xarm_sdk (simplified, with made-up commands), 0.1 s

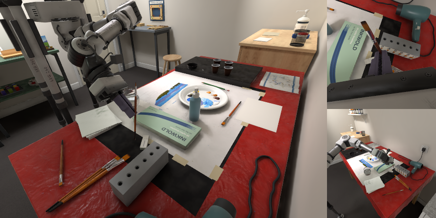R 859 -146 148, 69 10 -71, 43 -85 30, 5. Base. Camera 1187 -368 417, -55 62 -56, 76 64 -4
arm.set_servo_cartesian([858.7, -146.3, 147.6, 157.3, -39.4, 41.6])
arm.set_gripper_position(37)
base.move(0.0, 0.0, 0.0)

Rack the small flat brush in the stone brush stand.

arm.set_servo_cartesian([865.7, -142.1, 156.7, 169.7, -43.4, 17.6])
arm.set_gripper_position(0)
